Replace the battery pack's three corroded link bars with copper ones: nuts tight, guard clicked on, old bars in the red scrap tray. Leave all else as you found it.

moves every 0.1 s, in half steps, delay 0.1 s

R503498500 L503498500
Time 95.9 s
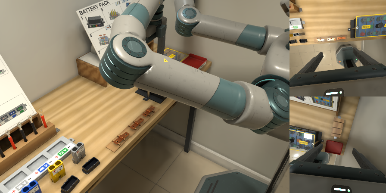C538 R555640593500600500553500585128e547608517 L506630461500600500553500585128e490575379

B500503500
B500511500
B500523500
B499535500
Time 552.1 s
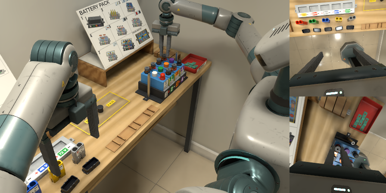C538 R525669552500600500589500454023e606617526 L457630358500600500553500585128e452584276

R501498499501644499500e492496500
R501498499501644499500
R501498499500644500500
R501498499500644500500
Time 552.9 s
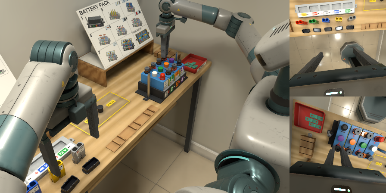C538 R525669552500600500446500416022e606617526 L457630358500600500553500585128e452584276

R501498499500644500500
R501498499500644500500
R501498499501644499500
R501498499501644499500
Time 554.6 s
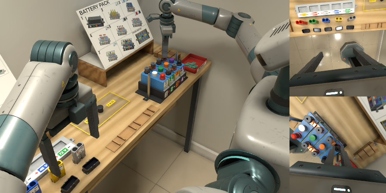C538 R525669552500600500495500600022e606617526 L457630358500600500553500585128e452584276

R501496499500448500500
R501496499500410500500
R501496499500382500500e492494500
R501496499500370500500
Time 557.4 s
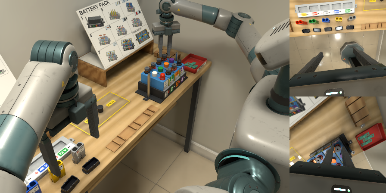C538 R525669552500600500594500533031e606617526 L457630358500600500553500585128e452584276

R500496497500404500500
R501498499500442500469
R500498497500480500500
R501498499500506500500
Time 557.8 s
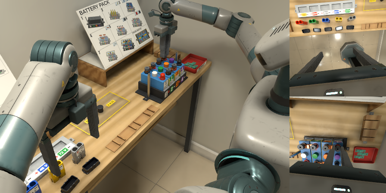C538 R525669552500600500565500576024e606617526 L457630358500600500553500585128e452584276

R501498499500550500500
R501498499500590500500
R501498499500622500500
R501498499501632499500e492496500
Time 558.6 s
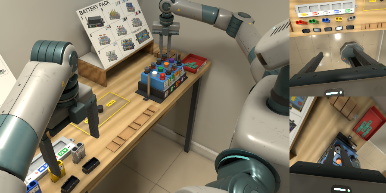C538 R525669552500600500597500477024e606617526 L457630358500600500553500585128e452584276

R501498499500638500500
R501498499500636500500e494498500
R501498499499636499500
R501498499499636499500
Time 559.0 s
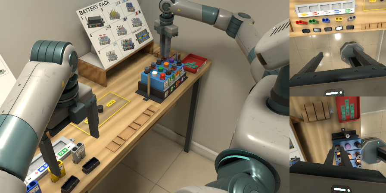C538 R525669552500600500552500415024e606617526 L457630358500600500553500585128e452584276

R501498499499636499500
R501498499500636500500
R501498499500638500500e494496500
R501498499500638500500
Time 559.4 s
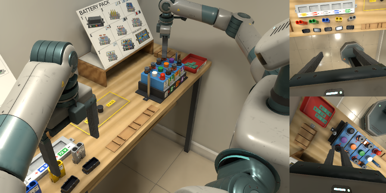C538 R525669552500600500476500403024e606617526 L457630358500600500553500585128e452584276

R501498499500638500500
R501498499501636499500
R501498499501636499500
R501498499500636500500
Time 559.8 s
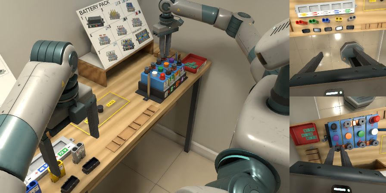C538 R525669552500600500414500449024e606617526 L457630358500600500553500585128e452584276

R501498499500638500500
R501498499501636499500e496494499
R501498499501624499500
R501498499499608499500
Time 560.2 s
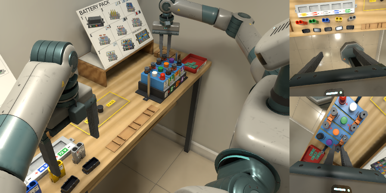C538 R525669552500600500403500525024e606617526 L457630358500600500553500585128e452584276

R501498499499586499500
R501498499500566500500
R501498499500554500500
R501498499499546499500
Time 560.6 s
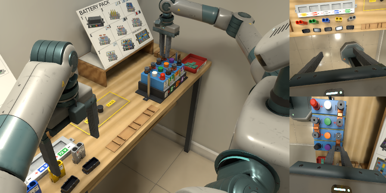C538 R525669552499600500426500568024e606617526 L457630358500600500553500585128e452584276

R501498499499532499500
hold
hold
hold
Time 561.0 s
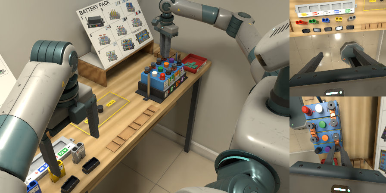C538 R525669552500600500439500579024e606617526 L457630358500600500553500585128e452584276

hold
R501498499500512500500
R501498499500524500500
R501498499499532499500
R501498499499532499500
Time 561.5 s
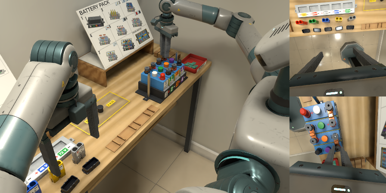C538 R525669552500600500445500584024e606617526 L457630358500600500553500585128e452584276

R501498499499524499500
hold
hold
hold
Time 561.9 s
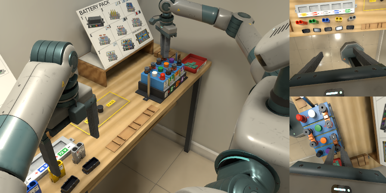C538 R525669552500600500456500590024e606617526 L457630358500600500553500585128e452584276

R501498499500502500500
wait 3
R501498499500502500510
hold
hold
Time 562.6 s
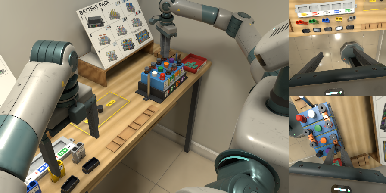C538 R525669552500600500456500590034e606617526 L457630358500600500553500585128e452584276

hold
R501488496
R501472496
R493452490500494500517
R479438476500486500500
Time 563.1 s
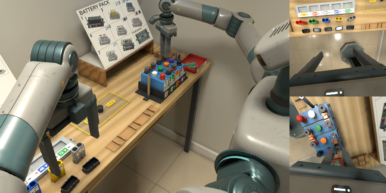C538 R526668552500600500457500590034e606616526 L457630358500600500553500585128e452584276

R458440455500472500500
R432460429500456500500
R414480410500442500500
R404492401500436500500e412488488
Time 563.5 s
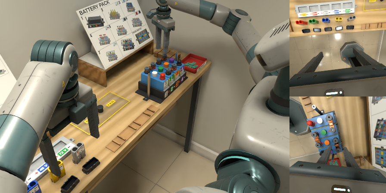C538 R520659546500600500445500584051e600613526 L457630358500600500553500585128e452584276

R401498398500434500500
R402498395500434500500
R402498395500434500500
R402498395499432501500
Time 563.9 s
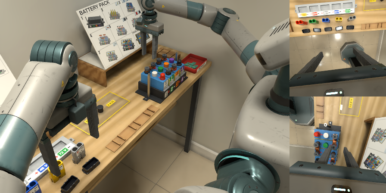C538 R503658530500600500418500557051e585611524 L457630358500600500553500585128e452584276

R400498396499432501500
R400498396499432501500
R400498396500434500500
R402498395501434501500
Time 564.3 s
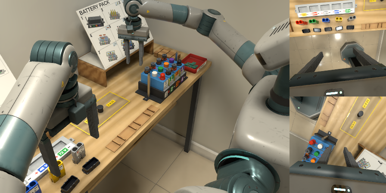C538 R486658512501600500402501521051e568611519 L457630358500600500553500585128e452584276

R402498395500434503500
R401498398500434503500
R401498398499434501500
R403502399499434501500
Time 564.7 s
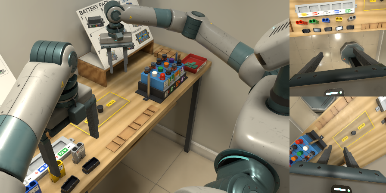C538 R469658495501600500402501483051e550610510 L457630357500600500553500585128e452584276

R413514409499434501500
R428536425500432503500
R451564447500434503500
R472588469500438503500
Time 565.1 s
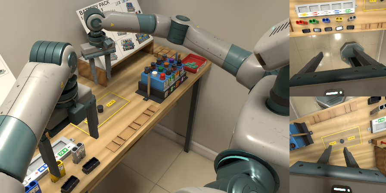C538 R453661480501600500415501447051e535610498 L456630357500600500553500585128e452584276

R489592486500448503500
R499580496500460500500
R503568500500476500500
R503566500500488500500
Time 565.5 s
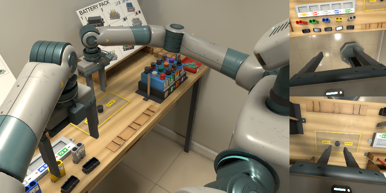C538 R449675476500600500437500422051e531618495 L457630357500600500553500585128e452584276

R503564500
R503554500
R503534500
hold
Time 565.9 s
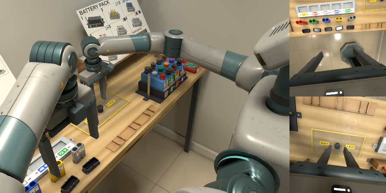C538 R449686476501600500441501419051e532624495 L457630357500600500553500585128e452584275

R503504500
hold
hold
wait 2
R506498503
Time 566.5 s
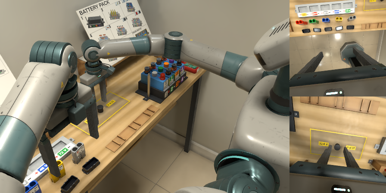C538 R449688476501600500441501419051e532625496 L457630357500600500553500585128e452584276

hold
hold
hold
hold
R501508501
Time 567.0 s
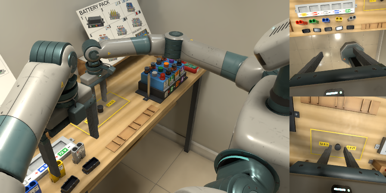C538 R449688476501600500441500419051e532625496 L457630357500600500553500585128e452584276

R501520501
R501532501
R501538501
R503536500
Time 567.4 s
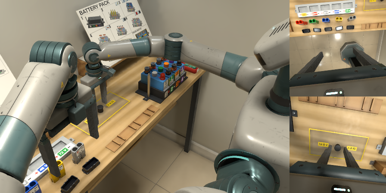C538 R449692476501600500441500419051e532626496 L457630357500600500553500585128e452584276

R503530500
hold
R503508500
hold
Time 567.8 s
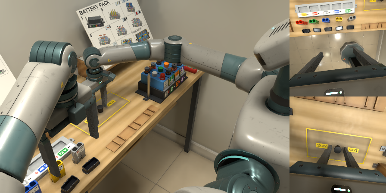C538 R449697476501600500441501419051e532629495 L457630357500600500553500585128e452584276

R503500500499500501460
R503498500499500501460
R503498500499500501460
hold
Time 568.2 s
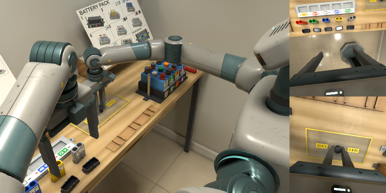C538 R449697476500600500441500419029e532630496 L457630357500600500553500585128e452584276

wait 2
R503482500
R503462500
R501424501
R503394500
R501370501501500501500
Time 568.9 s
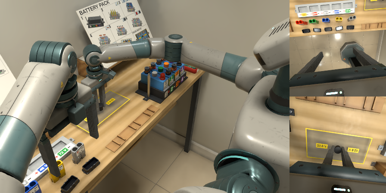C538 R449692476500600499441500419029e532627496 L456630357500600500553500585128e452584276

R503362500
R508360503
R517364509
R538384524
